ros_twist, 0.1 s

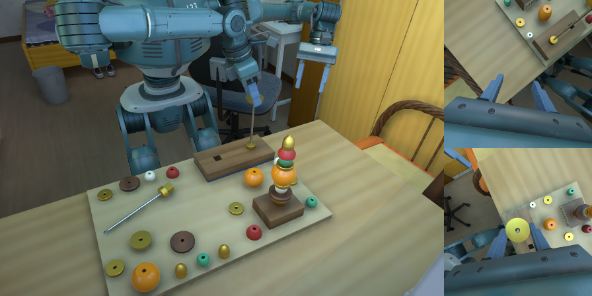R 335 139 1002, 6 33 -94, 98 -18 0, 47. L 306 357 969, 27 -32 -91, -76 -65 0, 60. Base. Camera 958 -255 1404, -71 34 -62, 44 90 0

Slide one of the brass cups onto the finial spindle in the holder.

right_twist: {linear: {x: 0.009, y: -0.003, z: -0.212}, angular: {x: 0.00, y: 0.00, z: 0.00}}
right_gripper: {position: 0.036}
left_twist: {linear: {x: 0.000, y: 0.000, z: 0.000}, angular: {x: 0.00, y: 0.00, z: 0.00}}
left_gripper: {position: 0.060}
cmd_vel: {linear: {x: 0.000, y: 0.000}, angular: {z: 0.00}}
